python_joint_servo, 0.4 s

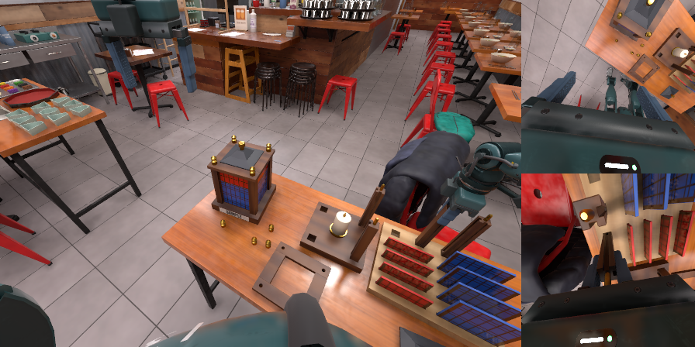R joints 85 47 -106 57 -82 72 -59, 557 -422 161, 0 0 -100, -93 38 0, 24. L joints 138 40 -121 82 124 -99 35, 476 263 510, 0 0 -100, 0 -100 0, 110. Torso joints 471. Base. Camera 112 14 646, 74 13 -66, 17 -99 0
right.servo_j([1.484, 0.828, -1.851, 0.990, -1.427, 1.255, -1.038])
right.gripper.move(0.024)
left.servo_j([2.406, 0.703, -2.105, 1.430, 2.161, -1.721, 0.602])
left.gripper.move(0.110)
torso.move(0.471)
base.move(0.000, 0.000, 0.000)

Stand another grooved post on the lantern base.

right.servo_j([1.592, 0.869, -1.833, 1.097, -1.444, 1.364, -1.028])
right.gripper.move(0.000)
left.servo_j([2.405, 0.703, -2.105, 1.429, 2.161, -1.721, 0.601])
